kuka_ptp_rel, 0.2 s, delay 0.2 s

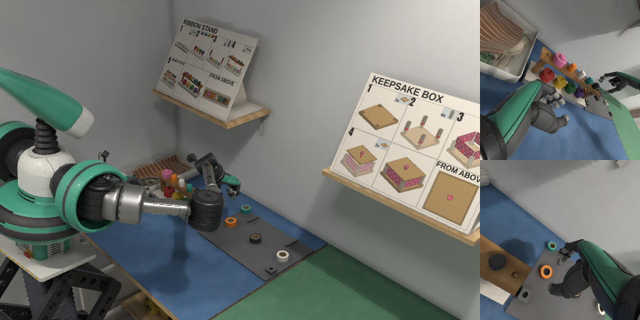R joints 83 50 -84 98 49 -65 62, 596 -195 126, 0 2 -100, 100 -10 0, 56, tips 15 11 125, 24 82 125, 7 82 125, -10 41 66, -22 40 60. L joints 0 13 5 108 73 -63 29, 460 106 90, -6 -97 -24, -96 -1 26, 22, tips 15 -28 124, 21 -66 126, 4 -66 125, -13 -66 122, -27 -68 109. Torso joints 242. Base. Camera -641 -1279 1165, 68 56 -47, 64 -77 1

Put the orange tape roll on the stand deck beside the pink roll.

R: PTP_REL {A1 -1.71, A2 -1.53, A3 -1.13, A4 -2.93, A5 -1.83, A6 2.55, A7 0.73}
R: GRIP(55.9)
L: PTP_REL {A1 -0.04, A2 -0.04, A3 -0.03, A4 -0.09, A5 -0.01, A6 0.05, A7 -0.10}
L: GRIP(22.3)
